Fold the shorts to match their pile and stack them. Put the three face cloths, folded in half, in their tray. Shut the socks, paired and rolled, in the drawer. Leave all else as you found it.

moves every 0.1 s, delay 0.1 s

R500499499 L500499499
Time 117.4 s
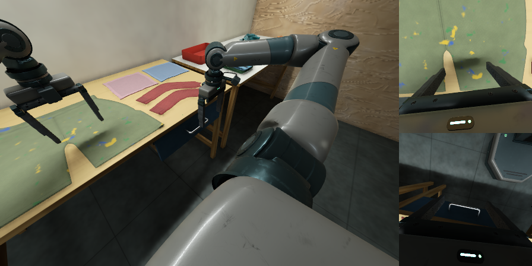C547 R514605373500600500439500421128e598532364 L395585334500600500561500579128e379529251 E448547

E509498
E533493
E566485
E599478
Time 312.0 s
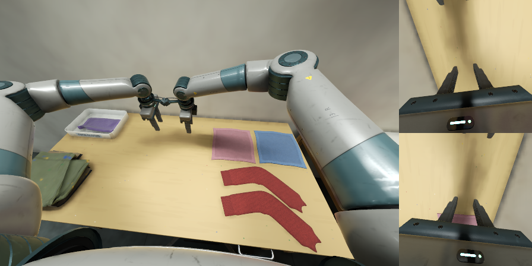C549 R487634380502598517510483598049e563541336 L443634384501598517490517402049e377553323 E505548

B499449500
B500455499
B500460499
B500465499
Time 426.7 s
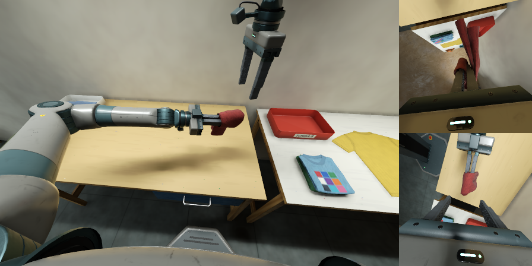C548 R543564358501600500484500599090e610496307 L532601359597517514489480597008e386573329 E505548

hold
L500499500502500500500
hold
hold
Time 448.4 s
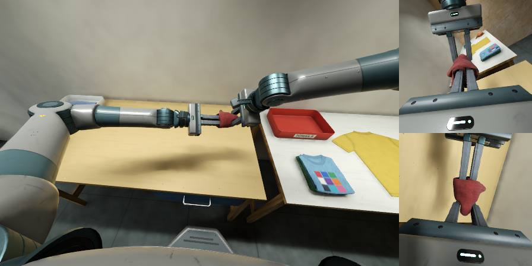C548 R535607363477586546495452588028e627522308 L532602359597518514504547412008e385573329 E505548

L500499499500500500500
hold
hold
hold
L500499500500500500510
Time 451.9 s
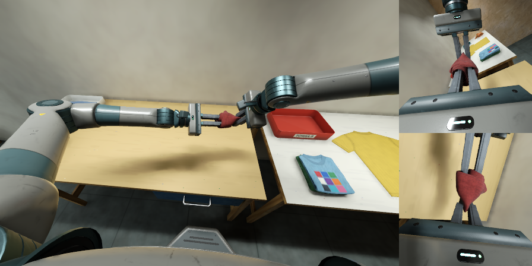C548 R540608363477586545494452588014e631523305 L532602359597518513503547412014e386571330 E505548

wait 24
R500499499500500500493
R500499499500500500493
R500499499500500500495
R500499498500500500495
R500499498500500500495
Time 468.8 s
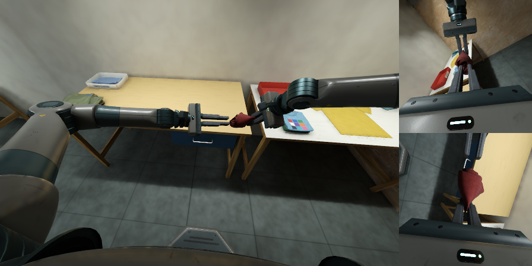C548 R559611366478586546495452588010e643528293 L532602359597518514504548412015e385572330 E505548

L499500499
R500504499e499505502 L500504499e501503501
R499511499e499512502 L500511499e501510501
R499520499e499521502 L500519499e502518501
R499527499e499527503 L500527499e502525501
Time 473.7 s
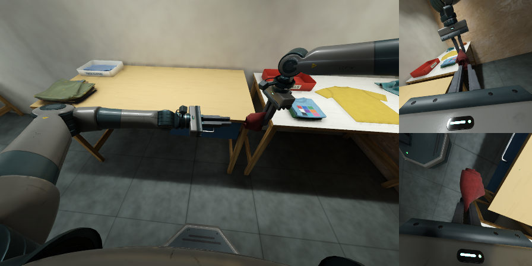C548 R575610364500600500485500599010e631519303 L533600356599512511510510401015e386576329 E505548

L504489493458498487500
L504488495454498486500
L503488497450498485500
L502486501447498483500
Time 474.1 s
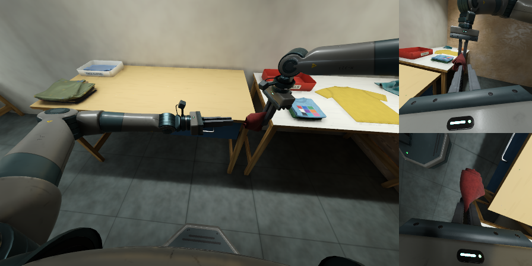C548 R575610364500600500485500599010e631519303 L535596354599501510510458410015e386579328 E505548

L501486504444498482500
L499487508441498481500e504511499
Re496498503 L497488513439498479500e504512498
L495490517437498478500e504513498
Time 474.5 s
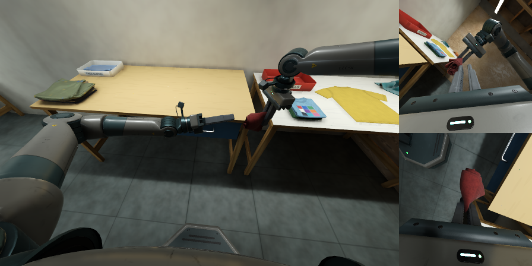C548 R575610364500600500485500599010e631519303 L535592357598488516497410456015e387584328 E505548

L493493522435498476500e505516497
L491497526434498474500e504517496
L489502529434497473500e504518495
L486507532435497471500e505518495
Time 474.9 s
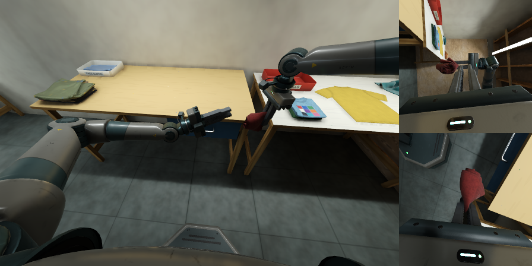C548 R575610364500600500485500599010e631519303 L532591365593479531470409528015e388589326 E505548

L484513533435496470500e504518494
L482520535436495469500e504518494
L480526534437494468500e504518494
L478533533439493467500e504518494
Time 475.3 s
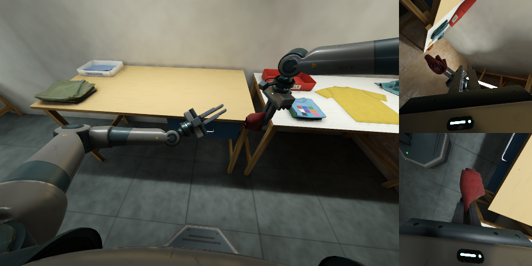C548 R575610364500600500485500599010e631519303 L527597377583479552444465575015e390594324 E505548

L477538531441491467500e504517494
L476543528443489467500e504517493
L476547524445488467500e504516493
L476551519448486468500e504516493
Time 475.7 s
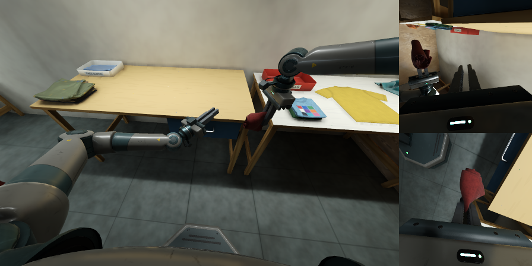C548 R575610364500600500485500599010e631519303 L519611387570492571437540567015e390600322 E505548

L476552514452485469500e504514494
L477553509455484471500e504514494
L478552505459484473500e503512495
L479551501462484475500e503511495
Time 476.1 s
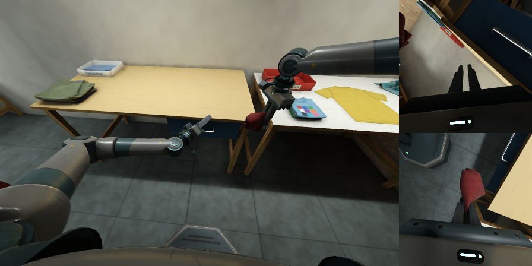C548 R575610364500600500485500599010e631519303 L511628391557511582451584522015e391605320 E505548

L480548498465484478500e503510495
L482545495468484480500e503509495
L483541492472485482500e503508496
L486536491476486485500e503507497
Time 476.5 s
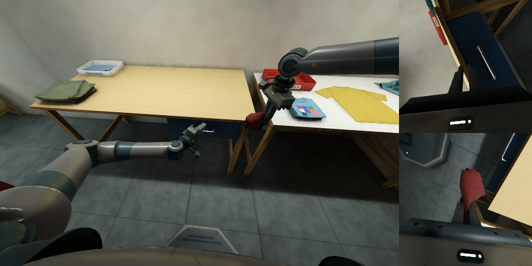C548 R575610364500600500485500599010e631519303 L505644390547530583474595481015e392608318 E505548

L487532491479487487500e502506497
L490526492483489490500e503505498
L492520493487491492500e502504499
L494515494490493494500e502503499
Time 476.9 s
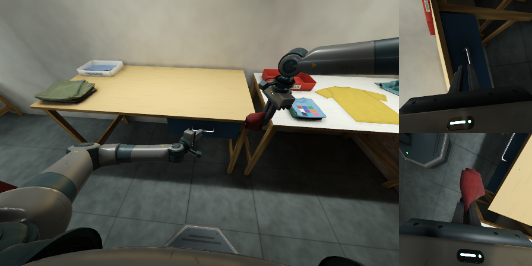C548 R575610364500600500485500599010e631519303 L502654387541541581491591459015e392610317 E505548

L496509495e501501500
L497504497496498498500
hold
L499500499
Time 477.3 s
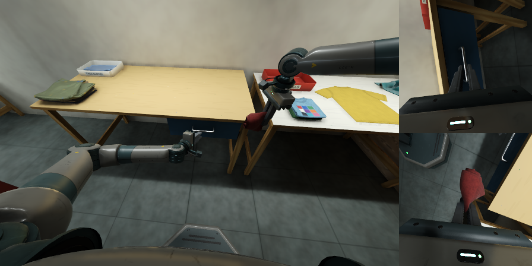C548 R575610364500600500485500599010e631519303 L501656386539545580495588453015e392610316 E505548

hold
L500499499
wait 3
L499499500
hold
hold
L503505509501500500518
L506512518
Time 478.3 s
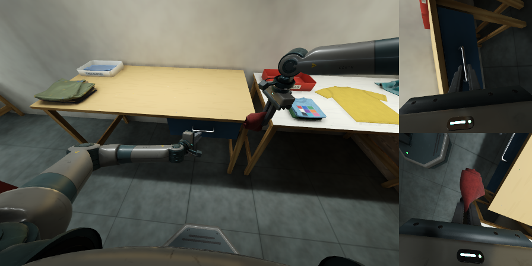C548 R575610364500600500485500599010e631519303 L501656387539545580495588453015e393610317 E505548

L509517524
R500499499499500500500 L509518525
L506513517
R499499499 L503506509
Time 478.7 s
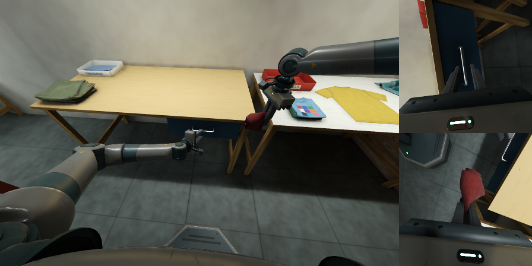C548 R575610364500600500485500599010e631519303 L503662394539544581495588454033e398612318 E505548

hold
hold
hold
R500499499
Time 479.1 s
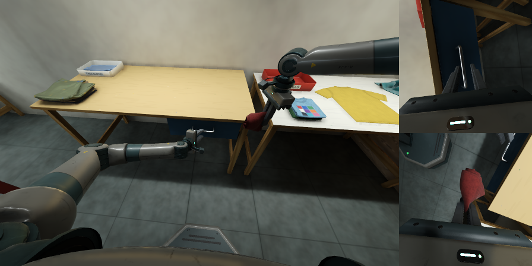C548 R575610364500600500485500599010e631519303 L504663396539544581495588454033e398612318 E505548

L500500500
L501501502
L502502504
L502502505
L502502505
L503502505
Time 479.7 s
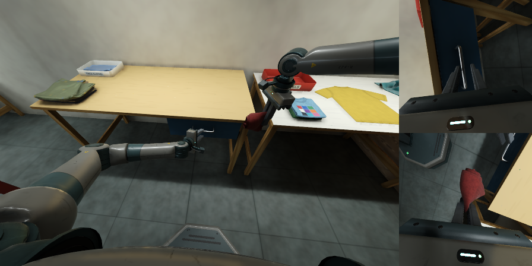C548 R575610364500600500485500599010e631519303 L504664397539544581495588454033e399613319 E505548

L503502505
L503502505
L503502505
L503503505
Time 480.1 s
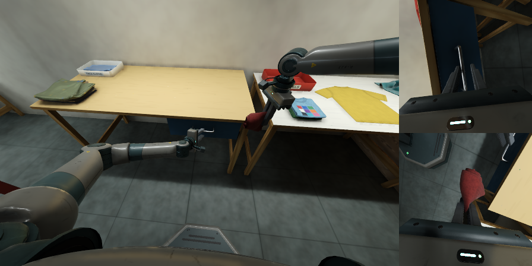C548 R575610364500600500485500599010e631519303 L505665399539544581495588454033e401613319 E505548

L502503505
L502503505
L502502505
L503502505
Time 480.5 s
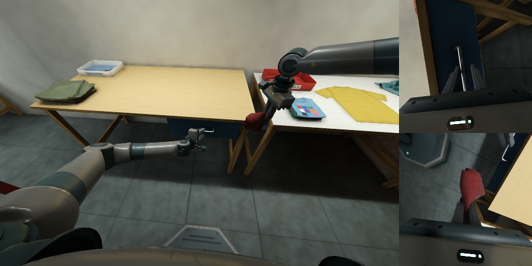C548 R575610364500600500485500599010e631519303 L506666401539544581495588454033e403614320 E505548

L503502505
L503502505
L503502505
L502502505
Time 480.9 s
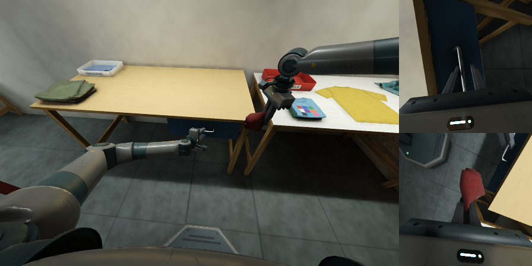C548 R575610364500600500485500599010e631519303 L507667403539544581495588454033e405614320 E505548

L502502504
hold
hold
hold
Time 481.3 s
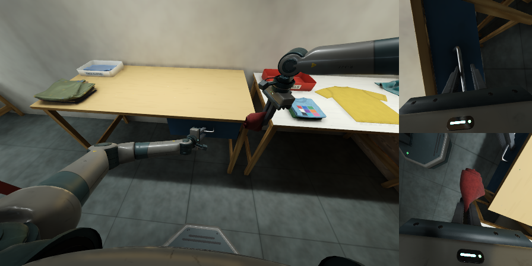C548 R575610364500600500485500599010e631519303 L508668405539544581495588454033e406614320 E505548

hold
L500499499500500500468
hold
hold
L499508495
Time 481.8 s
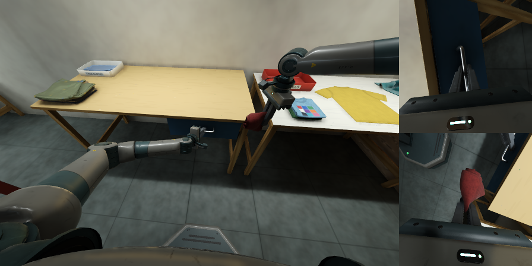C548 R575610364500600500485500599010e631519304 L508666406539544581496589454012e406614321 E505548

hold
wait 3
L499506495
L499503496
L499501496e501496503
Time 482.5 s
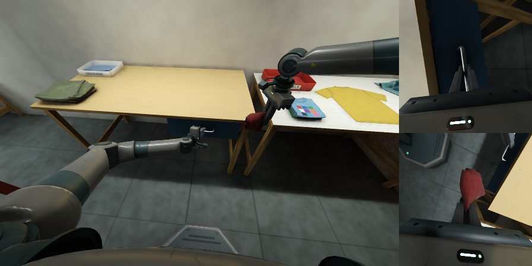C548 R575610364500600500485500599010e631519304 L508666406539544581496589454012e406614321 E505548

L499499496
L499499493
L499499489
L498499486
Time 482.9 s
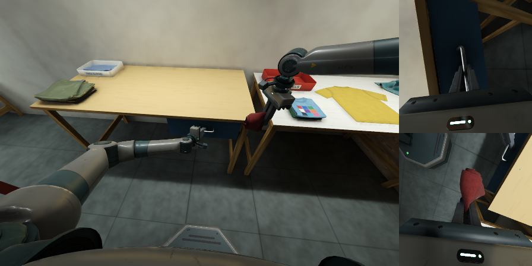C549 R575610363500600500485500599010e631519303 L508666405539544581496589454012e405613321 E505548

L498499484
L498499484
L498498485
hold
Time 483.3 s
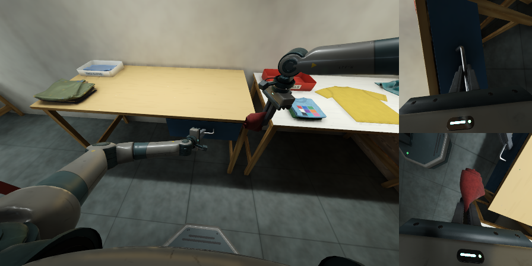C549 R575610363500600500485500599010e631519303 L508666401539544581496589454012e404614320 E505548

hold
L499498494
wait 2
L499498492
L498498486
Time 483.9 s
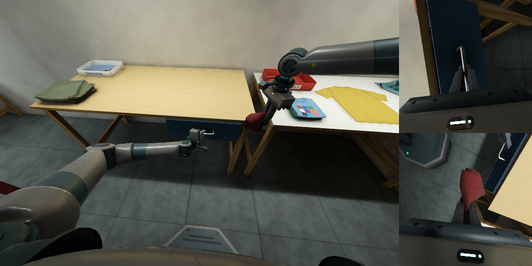C549 R575610363500600500485500599010e631519303 L508666400539544581496589454012e403614319 E505548

L497498480
L497498476
L497498475
L497498476
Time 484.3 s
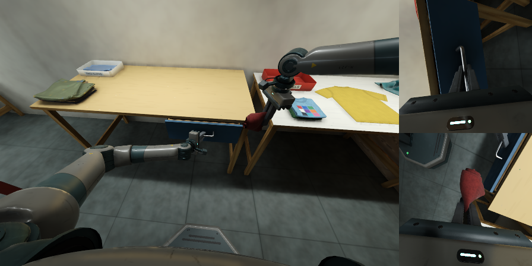C549 R575610363500600500485500599010e631519303 L507666394539544581496588454012e402616317 E505548

L497498476
L497498476
L497498475
L497498475
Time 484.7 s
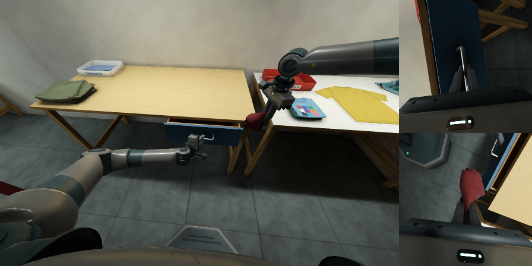C549 R575610363500600500485500599010e631519303 L506666388539544581496588454012e400617314 E505548

L497498475
L497499475
L497499476
L497499476
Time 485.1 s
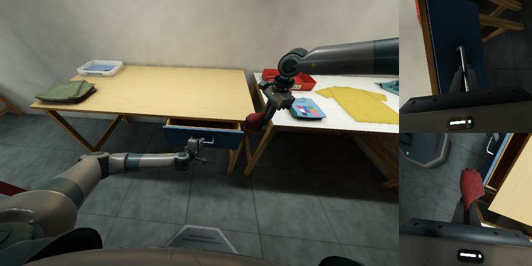C549 R575610363500600500485500599010e631519303 L506666381539544581496588454012e398619312 E505548

L497499475
L497499475
L497499475
L497499475
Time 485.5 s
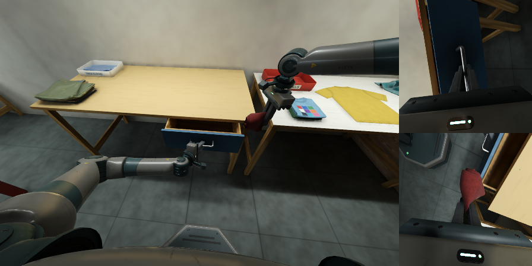C549 R575610363500600500485500599010e631519303 L505666375539544581496589454012e396622309 E505548

L497499475
L497499475
L497499475
L497499475
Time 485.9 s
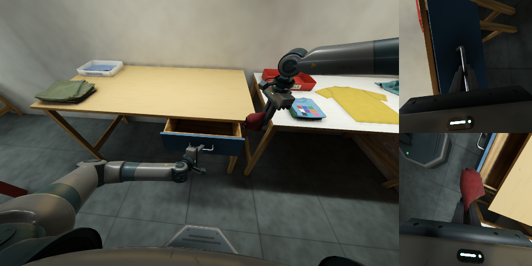C549 R575610363500600500485500599010e631519303 L505666368539544581496589454012e395624306 E505548

L497499475
L497499475
L497499475
L497499475
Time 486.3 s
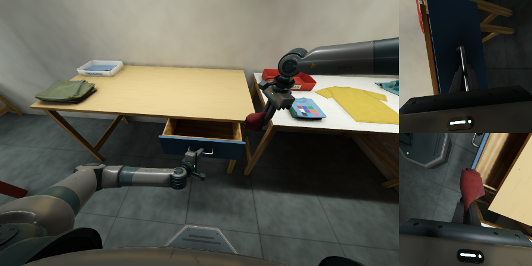C548 R575610363500600500485500599010e631519303 L504666361539544581496589454012e394626303 E505548

L497499475
L497499474
L497499475
L497499475
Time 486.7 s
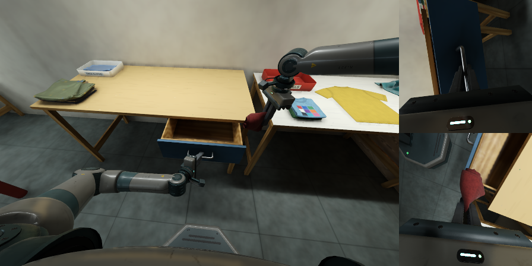C548 R575610364500600500485500599010e631519303 L503666355539544581496589454012e393628299 E505548

L497499475
L497499475
L497499478
hold
